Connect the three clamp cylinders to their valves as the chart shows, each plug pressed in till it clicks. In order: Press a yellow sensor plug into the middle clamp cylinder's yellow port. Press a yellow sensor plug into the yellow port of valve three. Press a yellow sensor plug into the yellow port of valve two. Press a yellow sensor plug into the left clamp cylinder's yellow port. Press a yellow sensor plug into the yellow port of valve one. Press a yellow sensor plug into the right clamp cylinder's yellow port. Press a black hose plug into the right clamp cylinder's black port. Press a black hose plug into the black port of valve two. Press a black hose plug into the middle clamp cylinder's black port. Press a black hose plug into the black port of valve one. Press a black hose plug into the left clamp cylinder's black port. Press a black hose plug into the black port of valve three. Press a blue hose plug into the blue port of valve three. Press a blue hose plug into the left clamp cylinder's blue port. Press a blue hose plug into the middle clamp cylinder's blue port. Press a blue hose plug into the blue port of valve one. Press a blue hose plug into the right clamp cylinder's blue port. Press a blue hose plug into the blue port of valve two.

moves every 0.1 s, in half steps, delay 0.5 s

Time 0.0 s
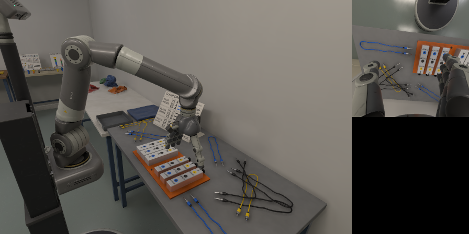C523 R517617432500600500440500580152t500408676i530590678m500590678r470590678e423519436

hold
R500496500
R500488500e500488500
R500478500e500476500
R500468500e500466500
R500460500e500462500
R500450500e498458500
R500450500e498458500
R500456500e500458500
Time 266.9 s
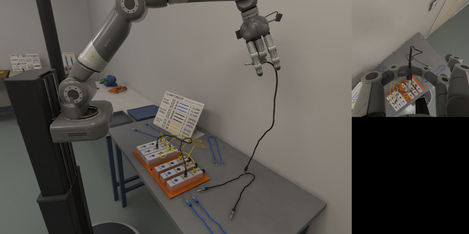C523 R592527463543590502486509401000t500486658i530595676m500509661r470595676e465481458

hold
hold
hold
hold
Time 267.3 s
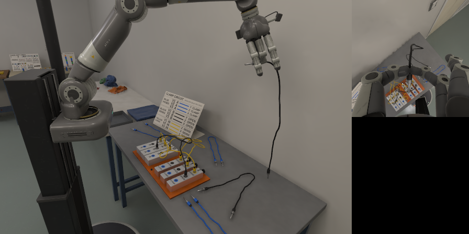C523 R592527463543590502486509401000t500486658i530595676m500509661r470595676e465481458

hold
hold
hold
hold
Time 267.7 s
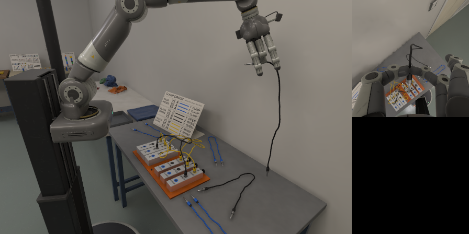C523 R592527463543590502486509401000t500486658i530595676m500509661r470595676e465481458

hold
hold
hold
hold
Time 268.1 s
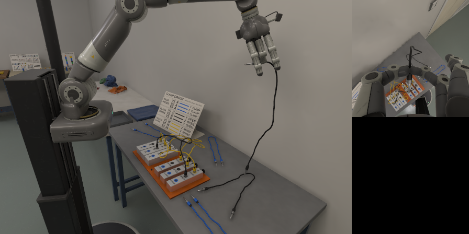C523 R592527463543590502486509401000t500486658i530595676m500509661r470595676e465481458

hold
hold
hold
hold
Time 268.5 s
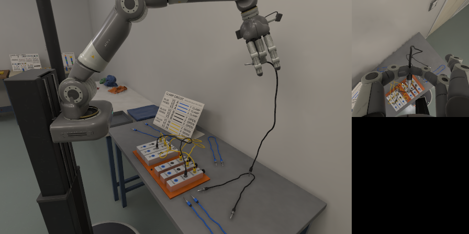C523 R592527463543590502486509401000t500486658i530595676m500509661r470595676e465481458

hold
hold
hold
hold
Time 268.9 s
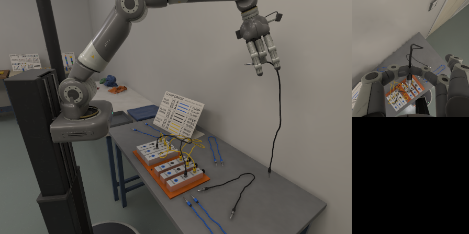C523 R592527463543590502486509401000t500486658i530595676m500509661r470595676e465481458

hold
hold
hold
hold
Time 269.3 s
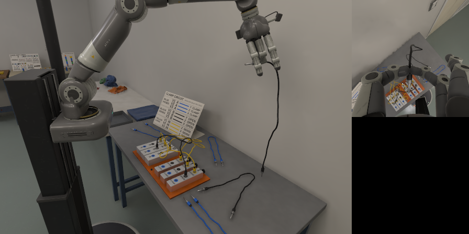C523 R592527463543590502486509401000t500486658i530595676m500509661r470595676e465481458

hold
hold
hold
hold
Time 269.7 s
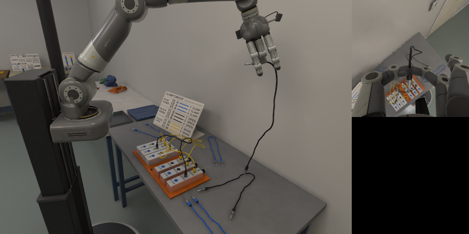C523 R592527463543590502486509401000t500486658i530595676m500509661r470595676e465481458

hold
hold
hold
hold
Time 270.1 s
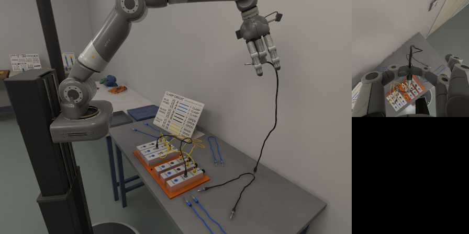C523 R592527463543590502486509401000t500486658i530595676m500509661r470595676e465481458

hold
hold
hold
hold
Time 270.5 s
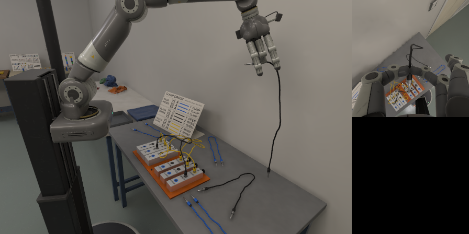C523 R592527463543590502486509401000t500486658i530595676m500509661r470595676e465481458

hold
hold
hold
hold
